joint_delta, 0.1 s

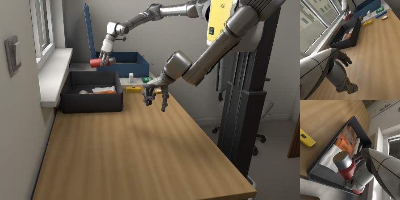R joints 58 69 -73 96 80 -44 -44, 696 -393 186, 29 -36 -89, 26 92 -29, 47, tips 13 19 134, 25 81 135, 7 83 135, -12 47 60. L joints 77 78 -124 115 2 -2 71, 518 283 152, 0 0 -100, -56 83 0, 69, tips 12 -8 134, 26 -93 135, 7 -94 136, -11 -44 71. Torso joints 832. Base. Camera 789 1218 551, -23 -90 -36, -97 23 5

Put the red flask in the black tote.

R493495492499485520423485t503538488i498484497m499478493r500500500 L501501499501500500500501t501500500i500500500m500500500r500500500 B500500500
